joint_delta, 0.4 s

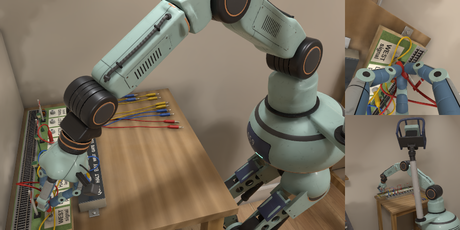R joints -21 41 70 -22 35 36, 670 222 85, 47 1 -88, 88 -1 47, 6, tips 0 -10 145, 11 5 146, -10 4 145. Torso joints 193. Base. Camera 557 744 612, -24 -80 -55, -96 29 0

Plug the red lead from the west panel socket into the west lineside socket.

R502505496501498498494t500503499i484494491m515497492
